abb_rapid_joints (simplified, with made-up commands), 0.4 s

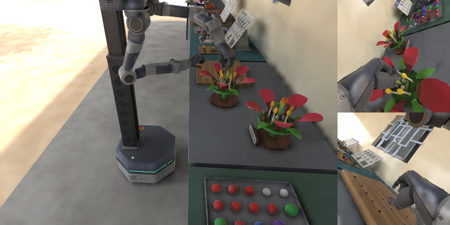R joints 3 -15 -29 99 -93 16 83, 423 77 936, 59 49 -64, 47 44 77, 15, tips 15 26 125, 15 68 125, 7 43 74, -10 40 66, -22 39 59. L joints -15 84 -87 56 65 -52 28, 527 -238 1034, 5 -5 -100, -66 75 -7, 0, tips 35 -65 102, 21 -42 63, 5 -41 63, -10 -37 59, -22 -38 54. Torso joints 649. Base. Camera 318 -1313 1519, -7 81 -58, 100 8 -2
T_ROB_R: MoveAbsJ [3.2,-14.6,-29.0,98.6,-92.6,15.5,83.3], v10, fine, tool0;
T_ROB_R: g_MoveTo 15.2;
T_ROB_R: Set_thumb [14.8,25.5,124.6];
T_ROB_R: Set_index [15.0,68.2,125.1];
T_ROB_R: Set_middle [6.5,43.2,74.1];
T_ROB_R: Set_ring [-10.1,40.4,66.1];
T_ROB_R: Set_little [-21.6,39.4,59.3];
T_ROB_L: MoveAbsJ [-14.7,83.6,-87.1,55.6,64.6,-51.6,28.3], v10, fine, tool0;
T_ROB_L: g_MoveTo 0.0;
T_ROB_L: Set_thumb [34.6,-65.1,101.6];
T_ROB_L: Set_index [20.6,-42.0,63.4];
T_ROB_L: Set_middle [4.9,-40.6,63.2];
T_ROB_L: Set_ring [-9.9,-37.2,58.6];
T_ROB_L: Set_little [-22.0,-37.8,54.4];
Set_torso [649.0];
Set_base [0.0,0.0,0.0];

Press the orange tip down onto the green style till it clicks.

T_ROB_R: MoveAbsJ [3.2,-14.2,-28.7,98.6,-93.9,15.8,85.0], v10, fine, tool0;
T_ROB_R: g_MoveTo 15.3;
T_ROB_R: Set_thumb [14.9,25.5,124.6];
T_ROB_R: Set_index [14.8,68.4,125.1];
T_ROB_R: Set_middle [6.4,43.9,73.4];
T_ROB_R: Set_ring [-10.2,40.5,66.3];
T_ROB_R: Set_little [-21.3,39.4,58.7];
T_ROB_L: MoveAbsJ [-15.9,81.5,-88.9,52.4,67.3,-51.4,26.3], v60, fine, tool0;
T_ROB_L: Set_thumb [34.5,-65.1,101.5];
T_ROB_L: Set_index [20.7,-42.3,63.3];
T_ROB_L: Set_middle [5.4,-41.5,66.7];
T_ROB_L: Set_ring [-9.9,-37.3,58.5];
T_ROB_L: Set_little [-21.6,-37.9,54.7];
Set_torso [647.2];
